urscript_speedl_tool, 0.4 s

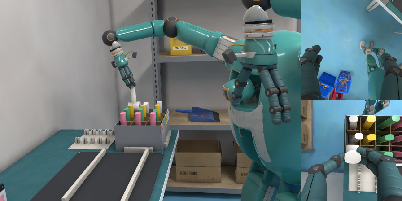R -101 255 1472, 38 92 -5, -11 -1 -99, 22, tips 0 -20 145, 12 18 146, -12 21 146. L 217 181 655, 0 100 0, -34 0 94, 126, tips 0 75 145, 12 -74 147, -12 -74 147. Base. Camera 497, -1 23 97, 100 5 0

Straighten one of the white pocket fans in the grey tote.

speedl(in_tool([-0.006, 0.000, 0.015, 0.00, 0.00, 0.00]), a=5) # right
rq_move(240) # right
set_thumb([0.000, 0.000, 0.000]) # right
set_index([0.000, 0.000, 0.000]) # right
set_middle([0.000, 0.000, 0.000]) # right
speedl(in_tool([0.000, 0.000, 0.000, 0.00, 0.00, 0.00]), a=5) # left
rq_move(0) # left
set_thumb([0.000, 0.000, 0.000]) # left
set_index([0.000, 0.000, 0.000]) # left
set_middle([0.000, 0.000, 0.000]) # left
set_base([0.000, 0.000, 0.000])
